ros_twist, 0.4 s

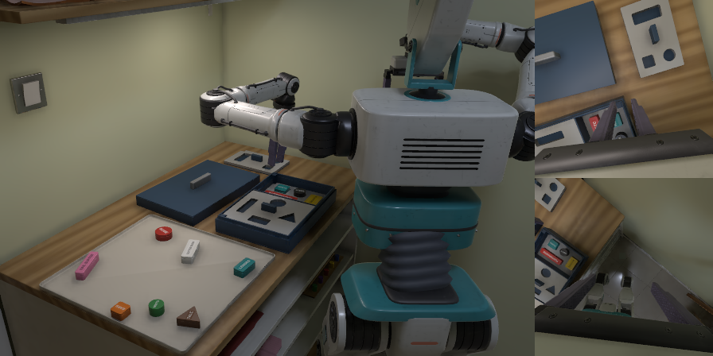R 367 -61 1094, 0 0 -100, 0 -100 0, 128. L 483 314 896, 5 10 -99, 76 -64 -2, 35. Base. Camera -993 390 1523, 90 -3 -42, -2 -100 2

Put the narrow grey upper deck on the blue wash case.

right_twist: {linear: {x: 0.000, y: 0.000, z: 0.000}, angular: {x: 0.00, y: 0.00, z: 0.00}}
right_gripper: {position: 0.128}
left_twist: {linear: {x: 0.224, y: 0.074, z: -0.013}, angular: {x: 0.12, y: -0.09, z: 0.17}}
left_gripper: {position: 0.035}
cmd_vel: {linear: {x: 0.000, y: 0.000}, angular: {z: 0.000}}
